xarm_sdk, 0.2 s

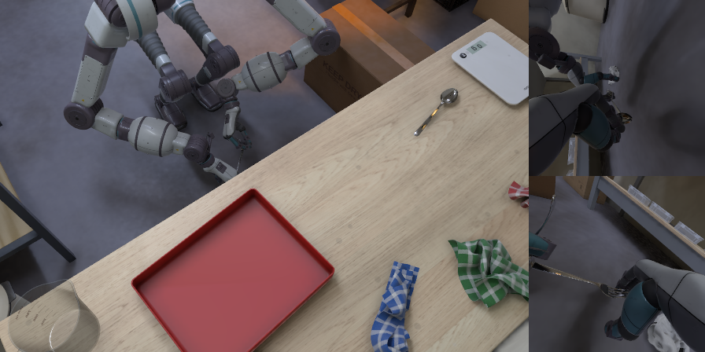R 541 -105 90, 0 1 -100, 91 42 0, 64, tips 21 16 153, 30 100 155, 6 100 155. L 442 57 134, 64 34 -69, -44 90 2, 0, tips 16 -50 151, 31 -59 154, 6 -64 155. Base. Camera 1401 -523 1790, -41 29 -87, 58 82 0
right.set_servo_cartesian([540.9, -104.6, 89.5, 179.9, -0.5, 114.8])
right.set_gripper_position(457)
right.move_thumb(21.3, 15.8, 153.1)
right.move_index(29.8, 100.1, 154.6)
right.move_middle(6.0, 100.3, 154.6)
left.set_servo_cartesian([441.8, 57.3, 134.2, 178.0, 46.6, -155.1])
left.set_gripper_position(0)
left.move_thumb(16.1, -49.8, 150.7)
left.move_index(31.0, -58.5, 153.6)
left.move_middle(6.0, -64.2, 154.7)
base.move(0.0, 0.0, 0.0)

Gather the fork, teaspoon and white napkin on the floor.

right.set_servo_cartesian([540.9, -104.6, 89.3, 179.9, -0.5, 114.8])
right.set_gripper_position(460)
right.move_thumb(21.8, 15.7, 153.5)
right.move_index(29.7, 100.0, 154.7)
right.move_middle(6.0, 100.8, 154.6)
left.set_servo_cartesian([441.9, 57.4, 134.3, 178.2, 46.6, -155.0])
left.move_thumb(17.0, -52.5, 150.2)
left.move_index(30.5, -58.3, 153.6)
left.move_middle(5.6, -62.1, 154.0)
